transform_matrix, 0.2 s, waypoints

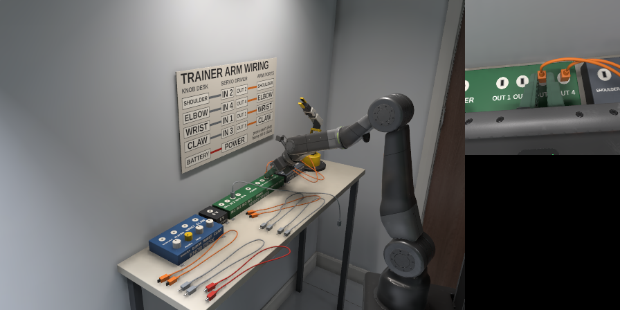R 576 -285 876, 67 -22 -71, -31 -95 -1, 11. Base. Camera 247 1079 1463, 32 -89 -34, -94 -33 -1
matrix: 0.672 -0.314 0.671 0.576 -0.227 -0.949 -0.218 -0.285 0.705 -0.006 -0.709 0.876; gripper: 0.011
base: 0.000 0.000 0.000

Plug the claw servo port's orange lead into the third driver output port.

matrix: 0.671 -0.314 0.672 0.577 -0.226 -0.949 -0.219 -0.286 0.707 -0.005 -0.708 0.876; gripper: 0.026
